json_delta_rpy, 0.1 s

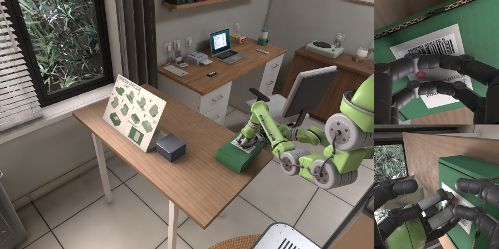R 447 -88 145, 89 7 -44, -44 -3 -90, 40, tips 18 -28 130, 18 28 131, -18 28 131, -18 -28 131. L 488 -1 71, 10 1 -100, 30 95 3, 0, tips 18 8 130, 18 -3 130, -18 -6 130, -18 6 131. Base. Camera 43 970 953, 54 -59 -60, -70 -71 7

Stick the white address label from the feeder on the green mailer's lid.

{"left": {"position": {"x": -6.6, "y": -0.6, "z": -2.0}, "rotation": {"roll": -0.5, "pitch": 0.0, "yaw": 2.0}}}
